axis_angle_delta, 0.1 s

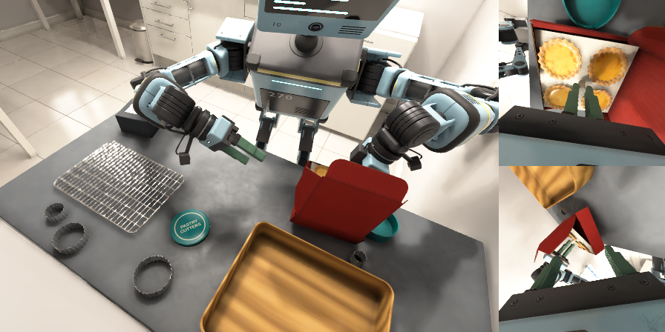R 569 -67 186, -4 85 -53, -45 -49 -74, 82. L 542 176 131, 10 -29 -95, 99 -10 13, 13. Base. Camera 982 4 628, -65 -12 -75, -24 97 6

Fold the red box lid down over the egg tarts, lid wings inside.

right position: 0.0 0.0 0.0; rotation: -0.48 -0.88 0.04 0.1
left position: 3.8 2.8 1.9; rotation: -0.50 0.67 -0.55 8.2; gripper: 0.0
base: 0.0 0.0 0.0
